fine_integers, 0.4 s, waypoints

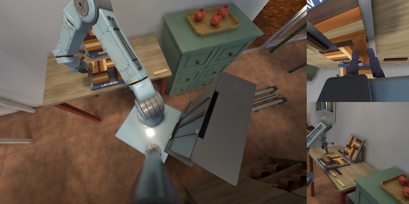R 589 -67 89, 8 -29 -95, 78 61 -11, 22. Camera -33 135 685, 17 -32 -93, -88 -48 0
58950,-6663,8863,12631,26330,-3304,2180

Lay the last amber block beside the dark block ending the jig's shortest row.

49911,-11294,7946,11692,26918,-3847,12
